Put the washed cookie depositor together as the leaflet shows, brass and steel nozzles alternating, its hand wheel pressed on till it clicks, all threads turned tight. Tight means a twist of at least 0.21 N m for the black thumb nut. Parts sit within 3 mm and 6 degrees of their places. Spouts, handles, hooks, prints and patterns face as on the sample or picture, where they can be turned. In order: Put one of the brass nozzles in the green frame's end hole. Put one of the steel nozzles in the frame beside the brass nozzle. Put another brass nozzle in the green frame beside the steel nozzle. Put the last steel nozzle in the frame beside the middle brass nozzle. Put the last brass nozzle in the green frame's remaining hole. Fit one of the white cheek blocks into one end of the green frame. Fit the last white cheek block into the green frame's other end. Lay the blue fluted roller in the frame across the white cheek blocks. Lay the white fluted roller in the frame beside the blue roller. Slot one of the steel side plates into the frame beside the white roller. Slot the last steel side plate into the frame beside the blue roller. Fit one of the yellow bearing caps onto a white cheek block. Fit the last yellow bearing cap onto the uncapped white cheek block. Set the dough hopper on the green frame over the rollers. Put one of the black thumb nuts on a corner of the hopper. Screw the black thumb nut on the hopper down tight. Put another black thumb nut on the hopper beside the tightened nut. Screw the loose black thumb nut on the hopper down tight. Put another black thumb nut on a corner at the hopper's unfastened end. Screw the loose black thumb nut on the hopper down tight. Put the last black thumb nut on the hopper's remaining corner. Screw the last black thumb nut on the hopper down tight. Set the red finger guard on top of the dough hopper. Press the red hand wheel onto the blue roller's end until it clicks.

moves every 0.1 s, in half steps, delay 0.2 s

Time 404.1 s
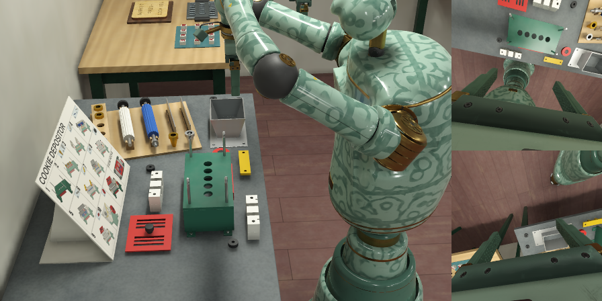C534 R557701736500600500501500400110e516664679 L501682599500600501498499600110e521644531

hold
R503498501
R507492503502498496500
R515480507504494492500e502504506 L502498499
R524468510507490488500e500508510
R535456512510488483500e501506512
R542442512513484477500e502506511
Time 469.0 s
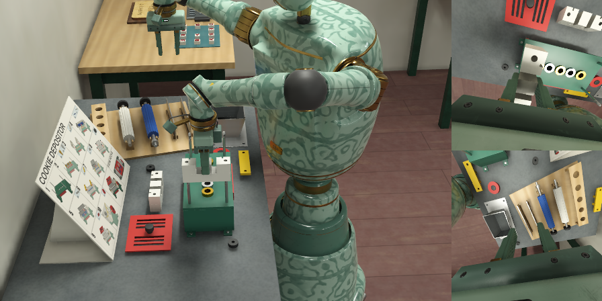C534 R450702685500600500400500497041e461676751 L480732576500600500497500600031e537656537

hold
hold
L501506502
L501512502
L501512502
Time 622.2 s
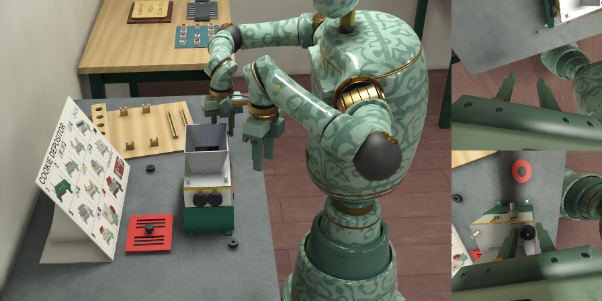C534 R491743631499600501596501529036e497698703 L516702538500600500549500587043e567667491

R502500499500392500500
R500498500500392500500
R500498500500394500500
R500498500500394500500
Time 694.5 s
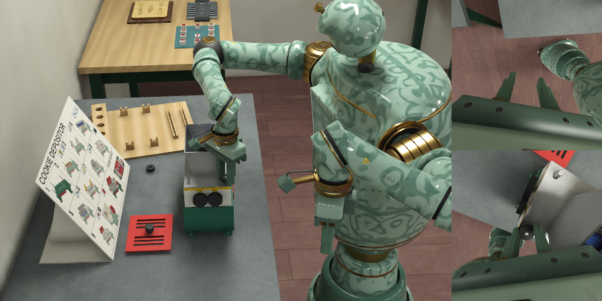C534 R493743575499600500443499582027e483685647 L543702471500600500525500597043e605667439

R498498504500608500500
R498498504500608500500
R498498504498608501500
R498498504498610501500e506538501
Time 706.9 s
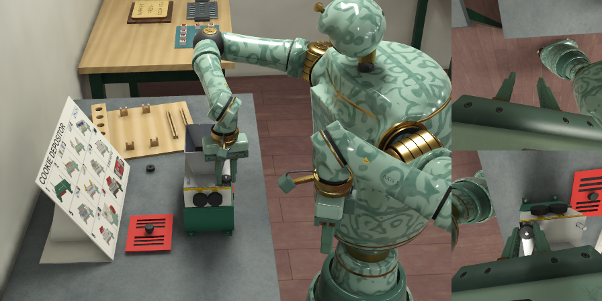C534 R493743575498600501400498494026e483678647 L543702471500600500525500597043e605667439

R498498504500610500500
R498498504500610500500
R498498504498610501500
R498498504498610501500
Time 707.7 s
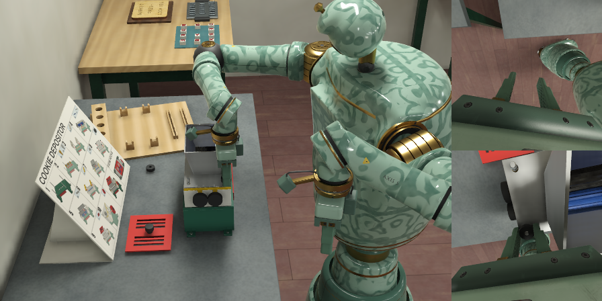C534 R493743575499600501502499600026e483689647 L543702471500600500525500597043e605667439

R498498504498610501500
R498498504500610500500
R498498504501610502500e504540499
R498498504501610502500
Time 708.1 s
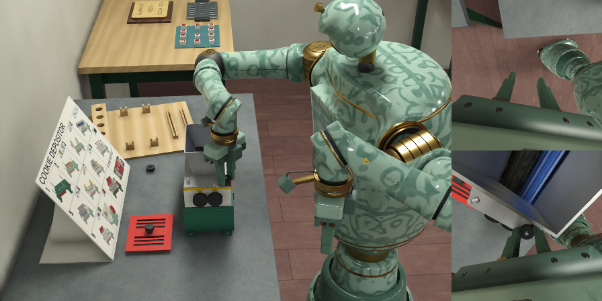C534 R493743575499600500567500575026e484695647 L543702471500600500525500597043e605667439

R498498504501610502500
R496498505499602503500
R496498505499564503500
hold
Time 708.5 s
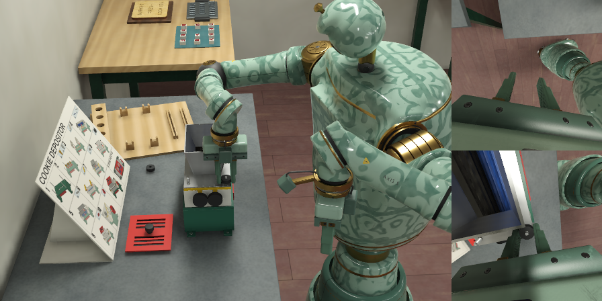C534 R493743575499600500600501492026e485703646 L543702471500600500525500597043e605667439

R496498505500504500500
hold
hold
R496498505500454500510
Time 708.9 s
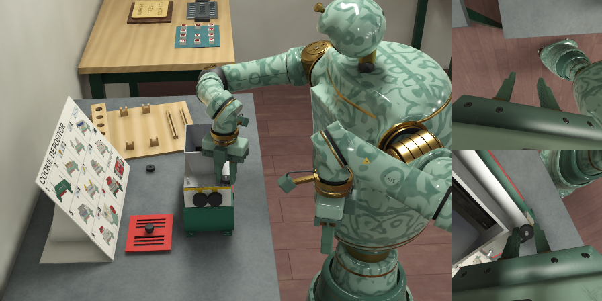C534 R493743575499600500593501464026e486706646 L543702471500600500525500597043e605667439

R496498505500408500500
R498498504500392500500
R503498501500392500500
R504498499500390500500
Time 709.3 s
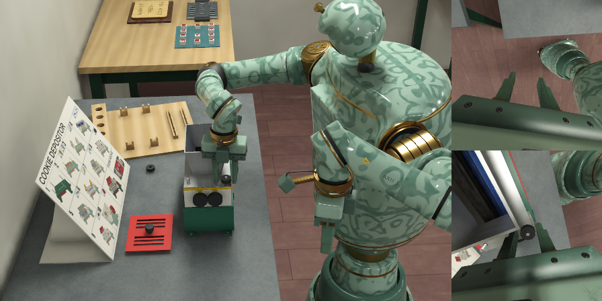C534 R493743576499600500600501496036e485703647 L543702471500600500525500597043e605667439

R502498499500390500500
R500500500500392500500
R500500500500392500500
R500498500500392500500
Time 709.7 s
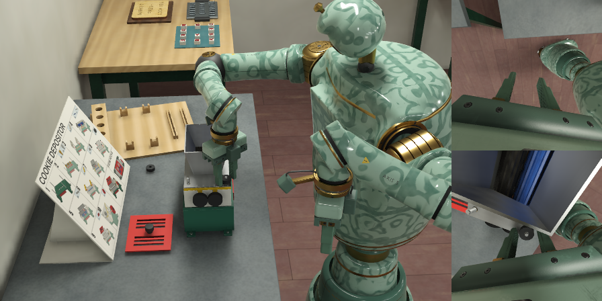C534 R493743576499600500570500571036e484695648 L543702471500600500525500597043e605667439

R501498502500392500500
R501498502500392500500
R500498500500390500500
R502500499500390500500
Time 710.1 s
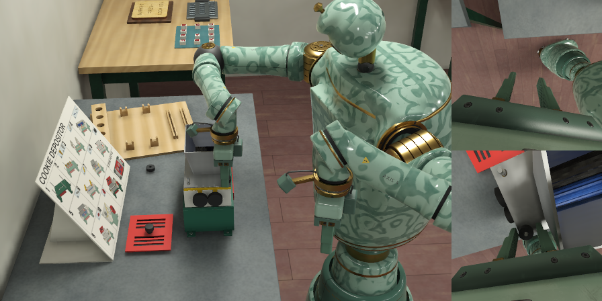C534 R493743576499600501497499600036e483689648 L543702471500600500525500597043e605667439

R502500499500392500500
R501498502500392500500
R501498502500392500500
R500498500499392498500
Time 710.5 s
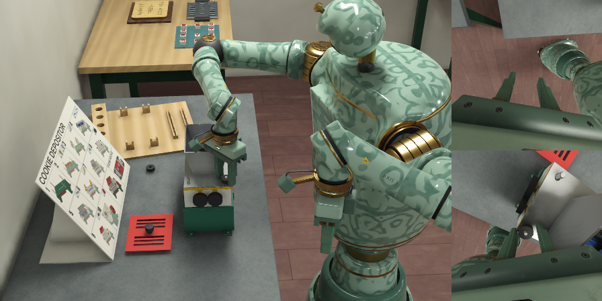C534 R493743576499600501424498565036e483683647 L543702471500600500525500597043e605667439

R502498499499392498500
R502498499500392500500
R500500500500390500500
R500500500500390500500
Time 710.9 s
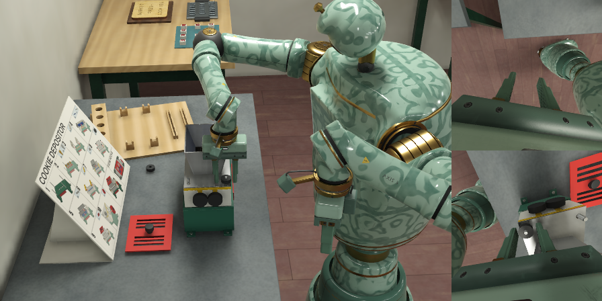C534 R493743576499600500400499500036e484677647 L543702471500600500525500597043e605667439

R501498502500392500500
R501498502500392500500
R502500499500392500500
R502500499500390500500
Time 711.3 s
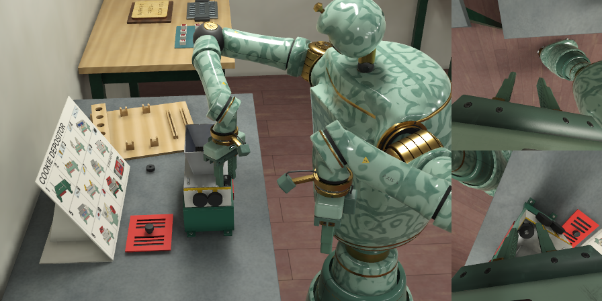C534 R493743576499600501440500420036e484673646 L543702471500600500525500597043e605667439

R501498502500390500500
R500498500500392500500
R502500499500400500500
R500498500500436500500
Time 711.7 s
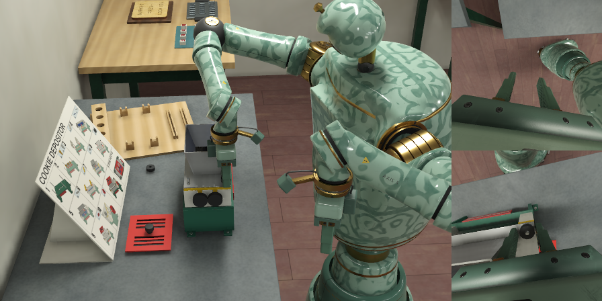C534 R493743576498600500517501402036e485668645 L543702471500600500525500597043e605667439

hold
R501500502
hold
R500500500500508500480
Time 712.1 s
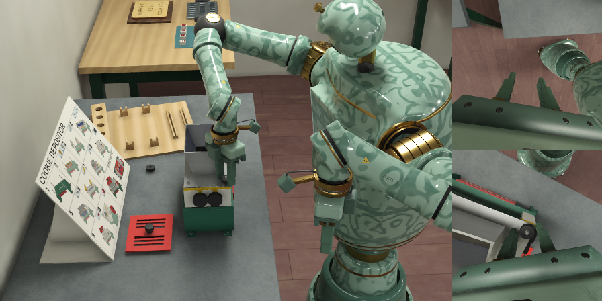C534 R493743576499600500561501421036e485666645 L543702471500600500525500597043e605667439

R500498500500544500500
R501498502500582500500
R499498503500600500500
R499498503500604500500
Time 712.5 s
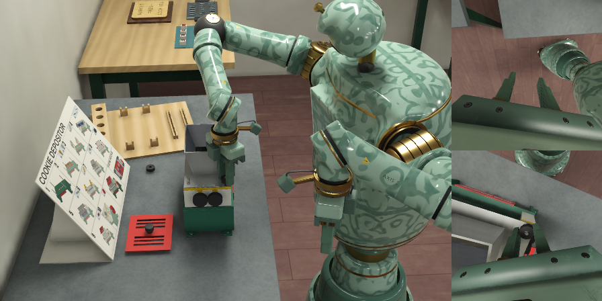C534 R493743576499600500550501413025e485667645 L543702471500600500525500597043e605667439

R499498503500606500500
R499498503500606500500
R499498503500604500500
R499498503500604500500
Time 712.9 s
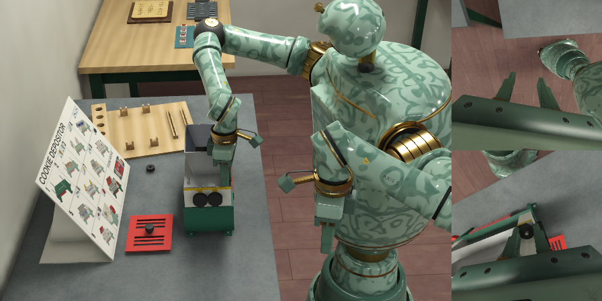C534 R493743576499600500486500401025e484671646 L543702471500600500525500597043e605667439

R499498503500606500500
R499498503500606500500
R499498503500604500500
R499498503500604500500
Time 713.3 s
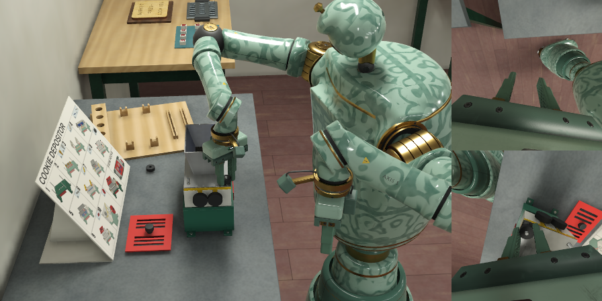C534 R493743575498600500420499440025e484675646 L543702471500600500525500597043e605667439

R499498503500606500500
R499498503500606500500
R498498504500604500500
R498498504500604500500
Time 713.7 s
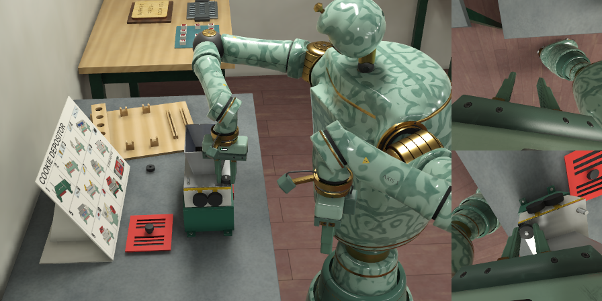C534 R493743575498600501403498523025e483680647 L543702471500600500525500597043e605667439

R498498504500606500500
R498498504500606500500
R498498504500606500500
R498498504500606500500
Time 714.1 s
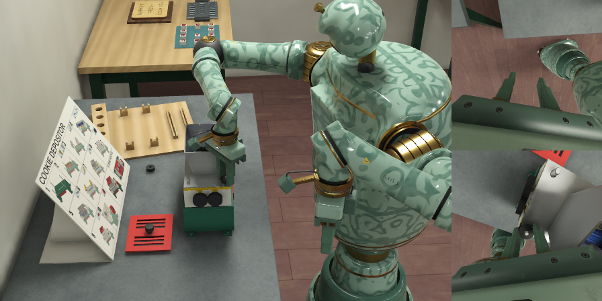C534 R493743575499600501439499579025e483685647 L543702471500600500525500597043e605667439

R498498504500608500500
R498498504500610500500
R499498506500612500500
R501498504500604500500
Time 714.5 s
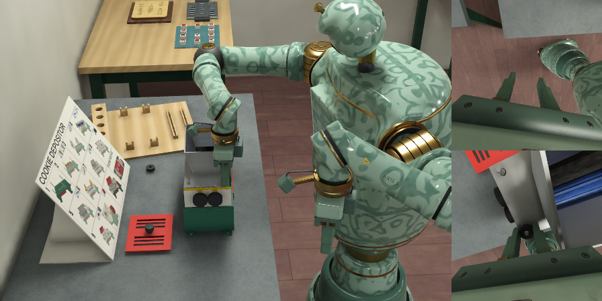C534 R493743575499600500519500598026e483690648 L543702471500600500525500597043e605667439

R502498503501566502500
R501500502501526502500
hold
hold
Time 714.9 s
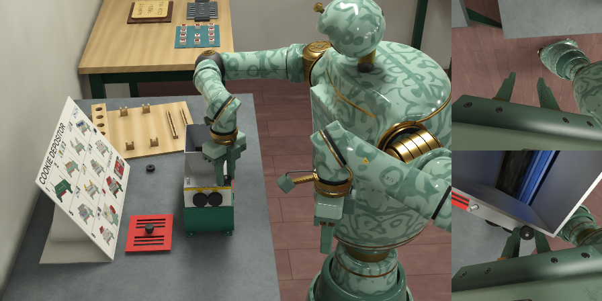C534 R493743576499600500576501565026e484695648 L543702471500600500525500597043e605667439

R501500502500526500500
R501500502500548500500
R501500502500538500500
R501500502500518500500
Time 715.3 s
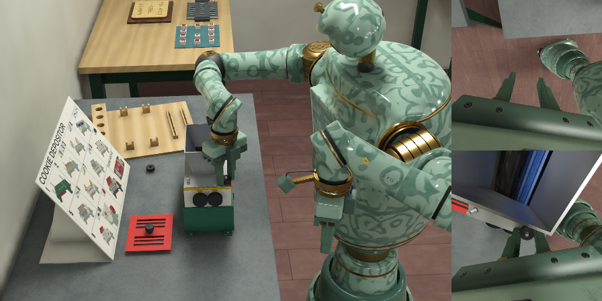C534 R493743576498600500581501558026e484696648 L543702471500600500525500597043e605667439

hold
hold
R500500500500504500511
hold
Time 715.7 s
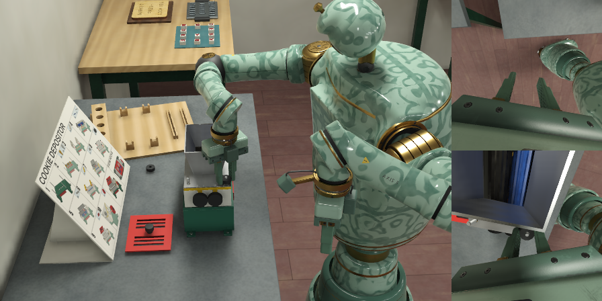C534 R493743576498600500589501546026e484697648 L543702471500600500525500597043e605667439

hold
hold
R500482500
R500454500500502500500
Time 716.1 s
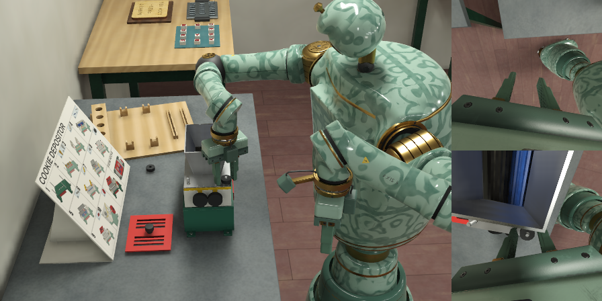C534 R493743576498600500590501544037e484697647 L543702471500600500525500597043e605667439

R489428505500504500500
R467408513500508500500
R441408521499512498500
R418422529499514498500
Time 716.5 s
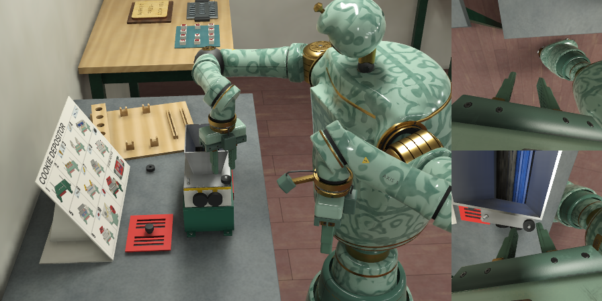C534 R491732576498600500591501542037e483692647 L543702471500600500525500597043e605667439

R403438539500516500500
R398448550500518500500
R400458559501518502500
R404468568501518502500
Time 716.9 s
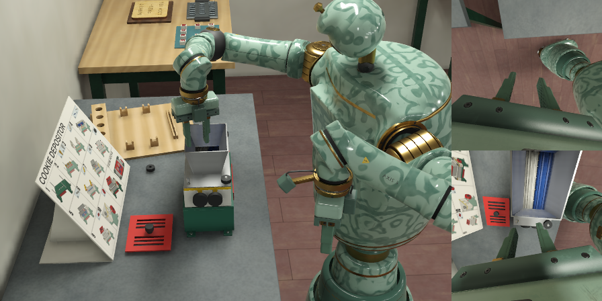C534 R473716583500600500595501532037e485680653 L543702471500600500525500597043e605667439

R408482578501520502500
R413500589501522502500
R423524593501522502500
R438550593501522502500
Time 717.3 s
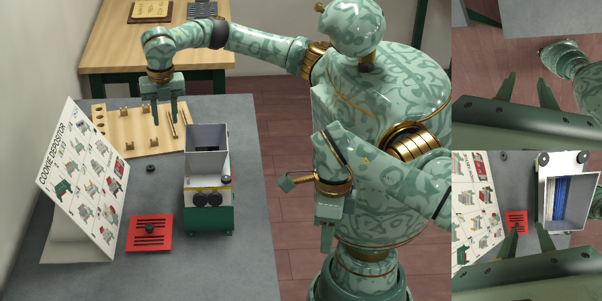C534 R452710599500600500598500518037e488674659 L543702471500600500525500597043e605667439

R452572589501520502500
R464588582501520502500
R476598575500520500500
R485602566500520500500
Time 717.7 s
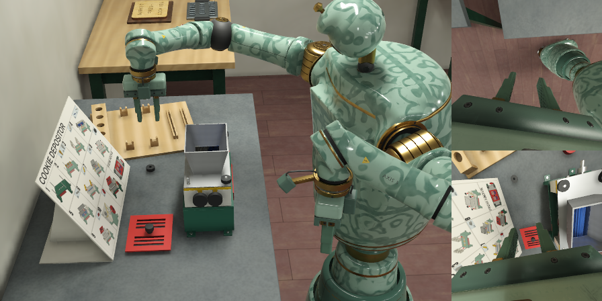C534 R439721618500600500600500502037e491679667 L543702471500600500525500597043e605667439

R488606564501520502500
R490606563501518502500
R490606560500516500500
R490606556500514500500
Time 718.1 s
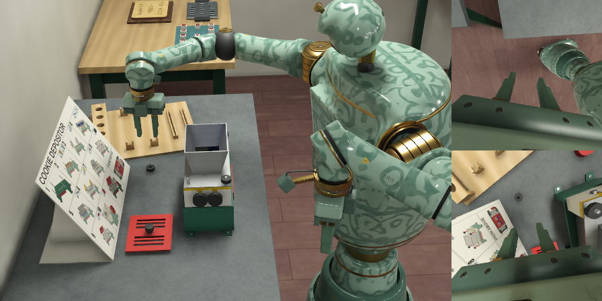C534 R436744633500600500599500487037e495690674 L543702471500600500525500597043e605667439

R492596542501512502500
R497580524501508502500
R500552507
R500522500
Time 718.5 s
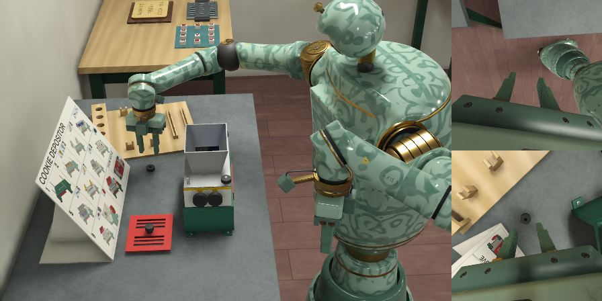C534 R434766643500600500597500477037e498699676 L543702471500600500525500597043e605667439

R500504500
hold
hold
R501524497500500500513
R499548496
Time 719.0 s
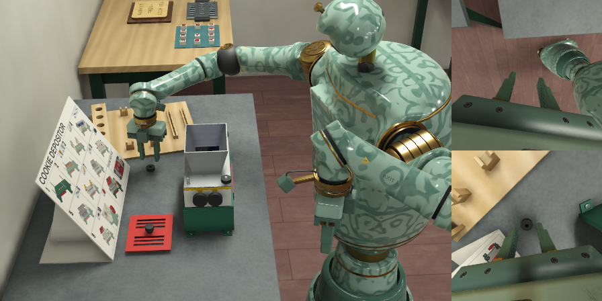C534 R433771644500600500597500477037e498703675 L543702471500600500525500597043e605667439

R499550496
R502536499
R502518499
hold
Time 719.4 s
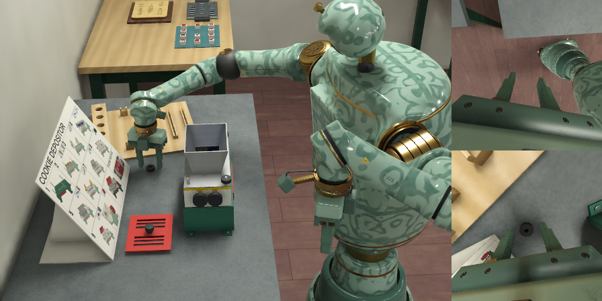C534 R433779643500600500597500477050e497706673 L543702471500600500525500597043e605667439

hold
hold
R500500500500500500466
hold
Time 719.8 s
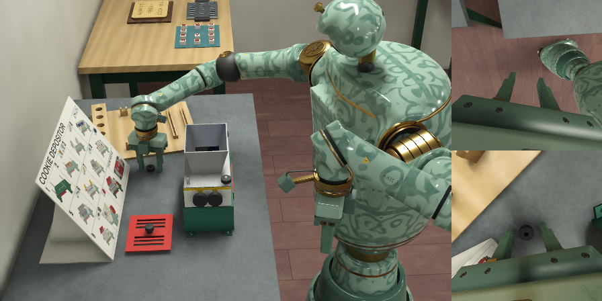C534 R433781643500600500597500477050e497708672 L543702471500600500525500597043e605667439

hold
hold
R501482502
R501452502
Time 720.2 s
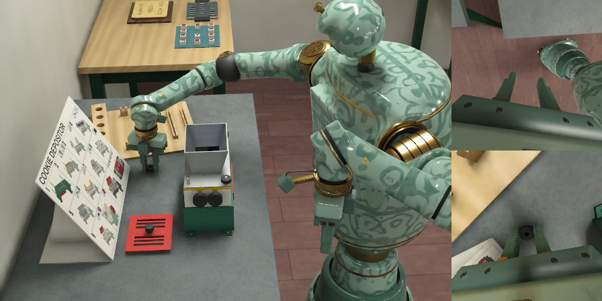C534 R433782643500600500597500477026e497708672 L543702471500600500525500597043e605667439

R500420500
R502398499
R502386499
R500384500
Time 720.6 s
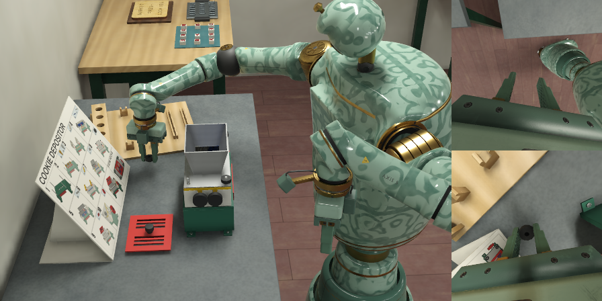C534 R433772643500600500597500477026e498703675 L543702471500600500525500597043e605667439

R500384500
R502384499
R503384493
R508386483
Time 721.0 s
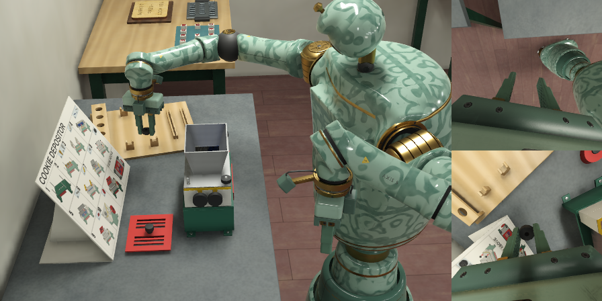C534 R433744643500600500597500477026e498692678 L543702471500600500525500597043e605667439

R516400467500498500500
R527420450500496500500
R528444445500476500500
R525468451499442498500
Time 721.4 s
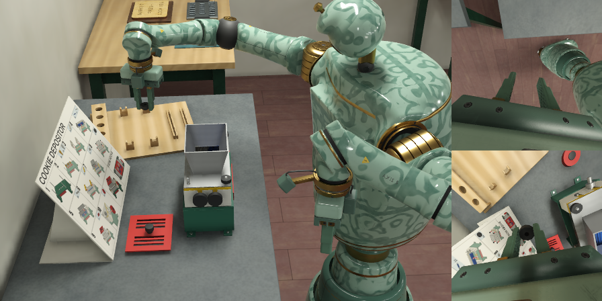C534 R436721638499600500597501477026e497682677 L543702471500600499525500597043e605667439

R522484458499418498500
R520492462500410500500
R518496463500410500500
R518496466498410501500
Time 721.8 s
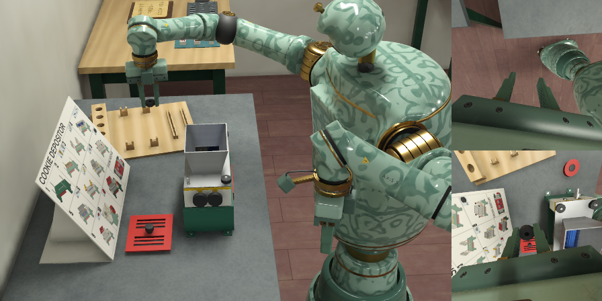C534 R441715627500600500597500523026e495677674 L543702471500600499525500597043e605667439

R517498469498412501500
R516500470498412501500
R516500470500410500500
R516498470500410500500
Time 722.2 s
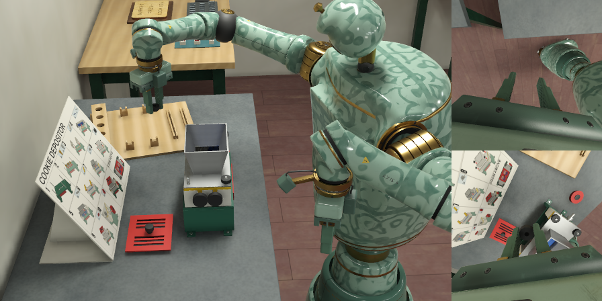C534 R445714620500600500562500579026e495674672 L543702471500600499525500597043e605667439

R515498473498410501500
R515500473497410499500
R515498473498410501500
R515498473498412501500
